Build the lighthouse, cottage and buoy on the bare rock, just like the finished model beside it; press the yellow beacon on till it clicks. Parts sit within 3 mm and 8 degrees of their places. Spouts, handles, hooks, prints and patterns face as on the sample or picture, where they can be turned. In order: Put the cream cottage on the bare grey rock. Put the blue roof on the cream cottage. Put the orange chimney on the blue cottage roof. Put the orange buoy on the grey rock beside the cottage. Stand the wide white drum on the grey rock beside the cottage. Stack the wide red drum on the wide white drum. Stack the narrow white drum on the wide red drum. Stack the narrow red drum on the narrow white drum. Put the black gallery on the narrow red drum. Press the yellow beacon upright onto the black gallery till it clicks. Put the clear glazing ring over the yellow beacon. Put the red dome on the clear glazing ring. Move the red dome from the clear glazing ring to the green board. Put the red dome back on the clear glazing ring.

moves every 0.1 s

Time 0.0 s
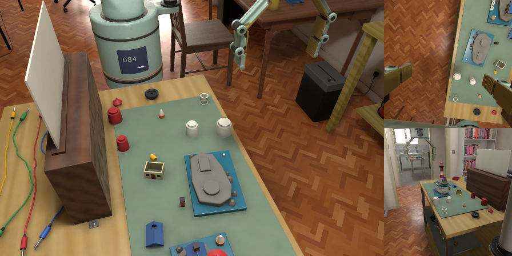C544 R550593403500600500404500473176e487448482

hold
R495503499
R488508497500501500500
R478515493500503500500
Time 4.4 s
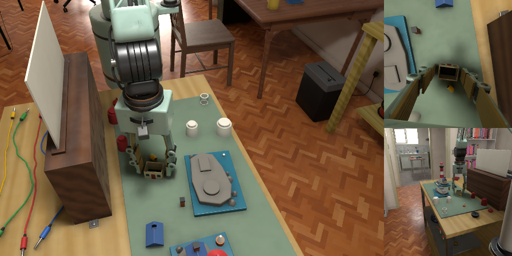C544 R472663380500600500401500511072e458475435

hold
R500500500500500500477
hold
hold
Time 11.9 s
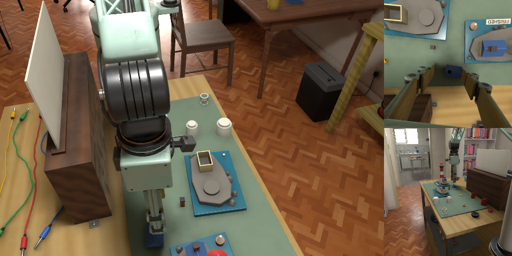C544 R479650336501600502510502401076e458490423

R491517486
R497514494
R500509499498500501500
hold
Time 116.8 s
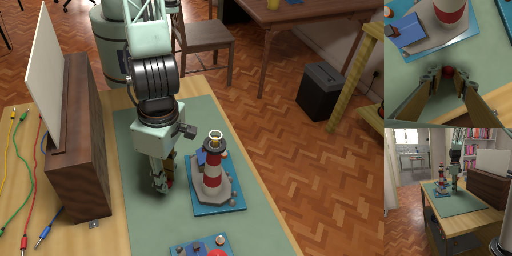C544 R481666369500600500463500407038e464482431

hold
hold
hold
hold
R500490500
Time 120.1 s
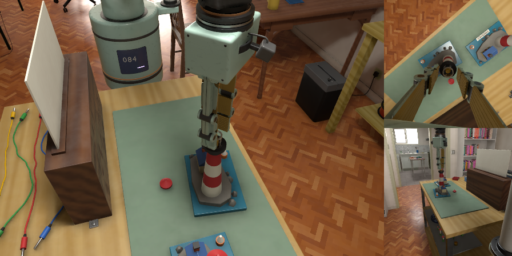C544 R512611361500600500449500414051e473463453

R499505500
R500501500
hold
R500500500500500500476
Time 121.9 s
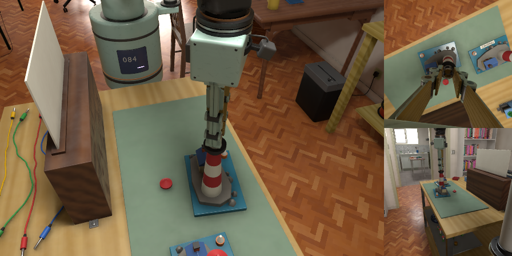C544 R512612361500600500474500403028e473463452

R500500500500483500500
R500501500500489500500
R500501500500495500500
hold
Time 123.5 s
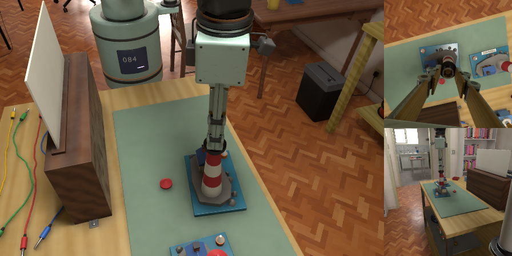C544 R512611361500600500488500401040e473463453

R488474503
R477477506500500500515
R466494509
R460514511
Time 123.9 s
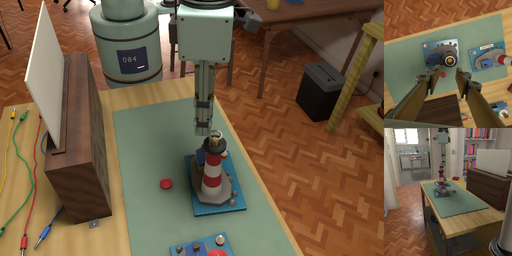C544 R503603364500600499488499401051e467457458

R459531510
R463536509
R471540508
R476544506
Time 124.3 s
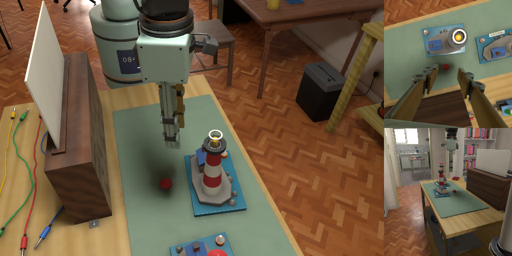C544 R488617367501600500488500401055e460458454

R482547505
R486549504
R491548503
R494545502
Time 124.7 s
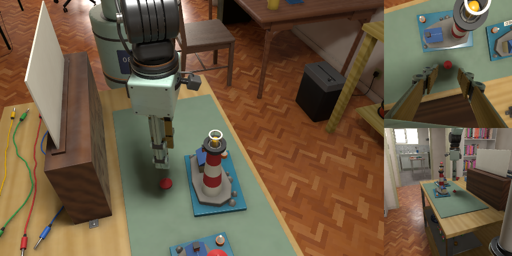C544 R482638369500600500488501401055e460466445

R497539501
R498532500
R499523500
R500516500
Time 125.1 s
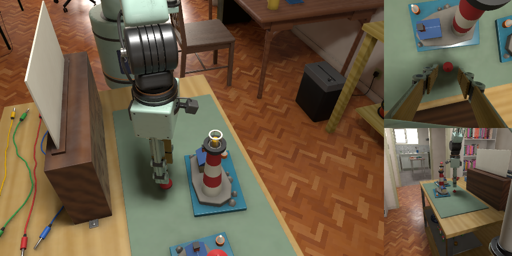C544 R481652369500600500488500401055e462473438

R500508501
hold
R500499500
hold
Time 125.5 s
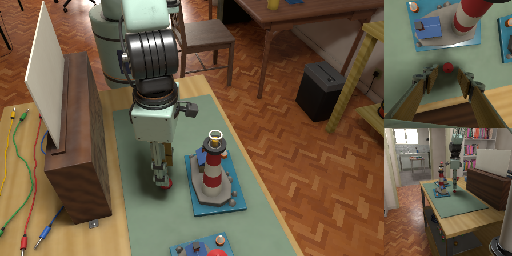C544 R481654369500600500488500401055e462474437

R500502500
R500508500
R500516500
R500522500
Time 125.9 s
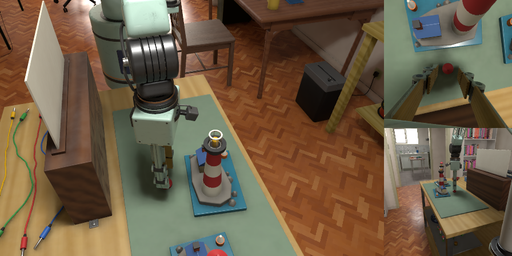C544 R481657369500600500488500401055e462477435

R500523500
R500519500
R500513500
R500507500
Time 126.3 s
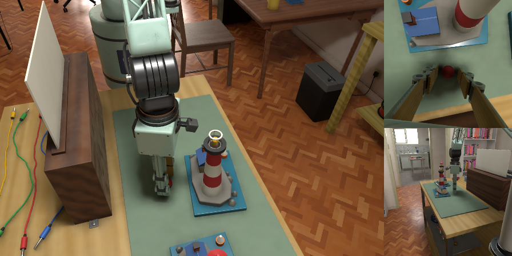C544 R481665369500600500488500401055e464482431

hold
hold
R500499500500500500476
hold
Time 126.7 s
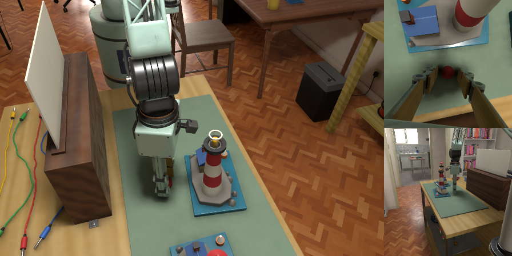C544 R481666369500600500488500401055e464482431

hold
hold
hold
hold
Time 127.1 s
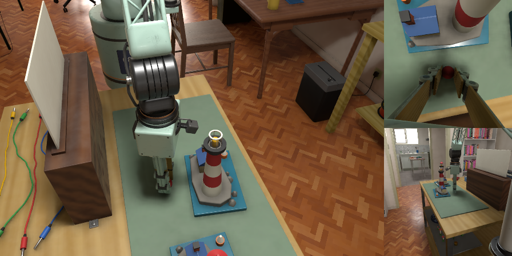C544 R481666369500600500488500401034e464482431

hold
R500500500500500500497
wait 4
R500489500
R500477500
R500461501
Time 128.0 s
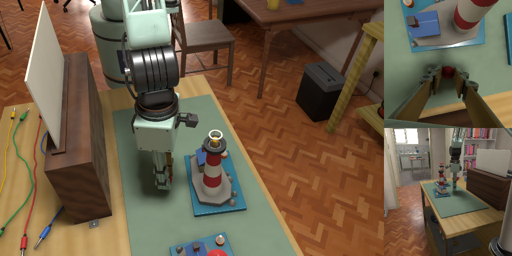C544 R481661369500600500488500401033e463479433

R501453500
R503445499
R504444499
R506444498
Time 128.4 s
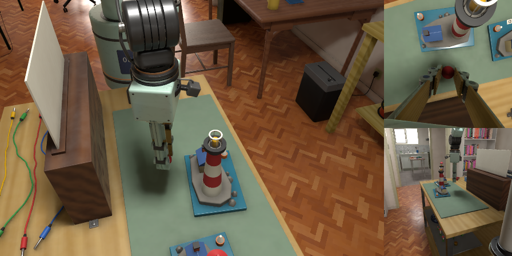C544 R482640369500600499488499401033e460466444

R508444497
R512445496
R517447496
R525451494
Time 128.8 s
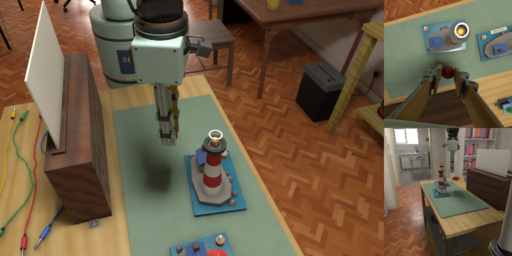C544 R487617368500600499488499401033e460457455

R532456491
R540467489
R545478488
R543492488
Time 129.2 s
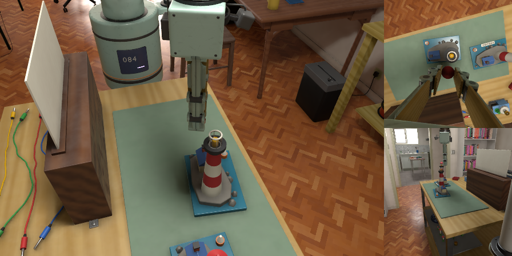C544 R505601363499600500488500401033e466456458

R535503490
R521511494
R509514498
R501510499
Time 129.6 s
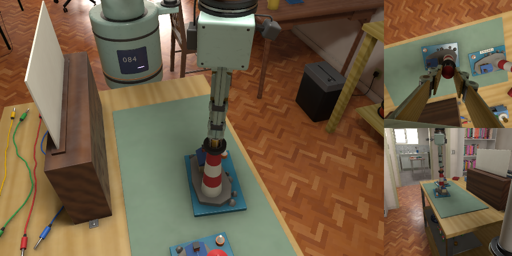C544 R512605361499600501488501401033e472461455

hold
hold
hold
R500502500
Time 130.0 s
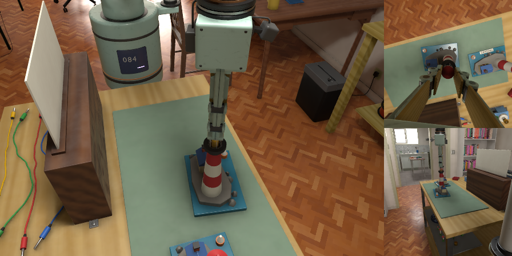C544 R512605361500600500488500401033e472461454

R500504500499500499500
R500505500
R500505500500500499500
R500506500
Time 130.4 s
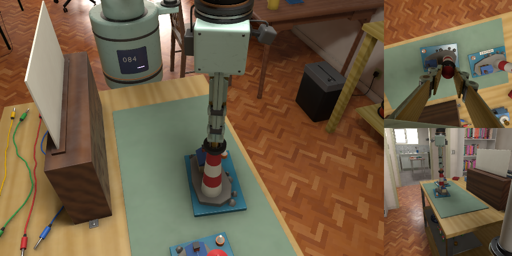C544 R512607361501600500488500401033e472461454

R500506500
R500504500
hold
hold
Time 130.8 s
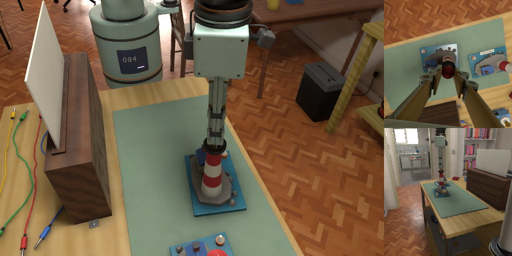C544 R512609361501600500488500401033e472462453

hold
R500501500500500500512
hold
hold
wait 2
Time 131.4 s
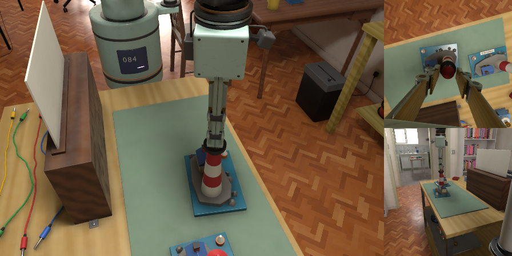C544 R512609361501600500488500401046e472462453

hold
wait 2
R500491500
R501481500
R506470499
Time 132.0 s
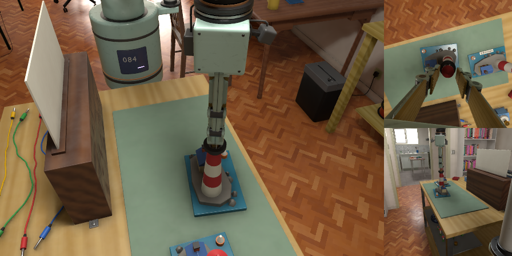C544 R512605361501600500488500401046e471460455

R514466497500500500520
R524464494
R530466492
R533471491
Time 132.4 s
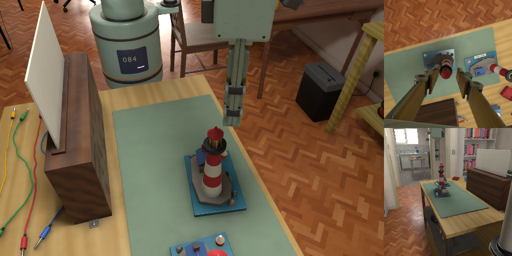C544 R521590359501600499488500401055e474459458

R533475491
R529479492
R525483494
R518489496
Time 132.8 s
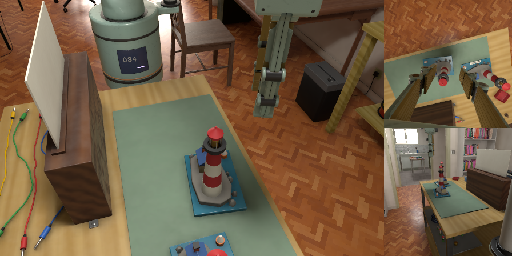C544 R533581356501600500488500401066e480462456

R512493497
R507497498
R503498499
hold
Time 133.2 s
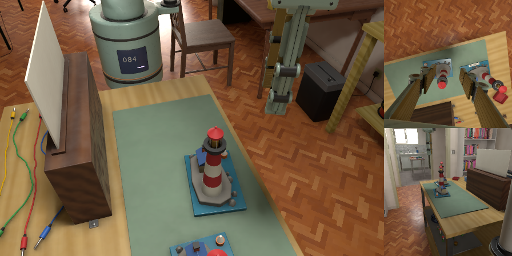C544 R536579355501600500488500401066e482464456

hold
hold
hold
hold
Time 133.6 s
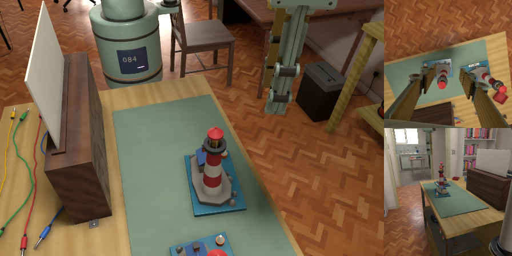C544 R536579355501600500488500401066e482464456

hold
hold
hold
hold
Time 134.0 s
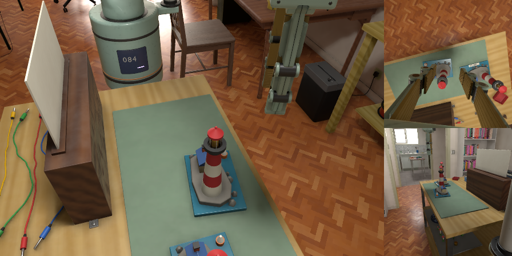C544 R536579355501600500488500401066e481463456

done
